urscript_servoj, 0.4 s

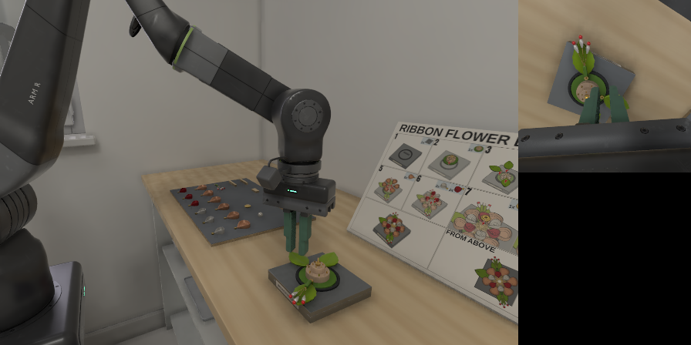R joints 18 37 83 0 59 131, 522 -219 86, 0 0 -100, -51 86 0, 13. Torso joints 384. Base. Camera 247 -601 346, 45 85 -27, 88 -47 -1
servoj([0.3136, 0.6516, 1.4558, 0.0011, 1.0312, 2.2896])
rq_move(225)
set_torso([0.384])
set_base([0.000, 0.000, 0.0000])

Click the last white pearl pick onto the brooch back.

servoj([0.0771, 0.6101, 1.5284, 0.0026, 1.0033, 2.3657])
rq_move(200)
set_base([0.000, 0.000, -0.0002])
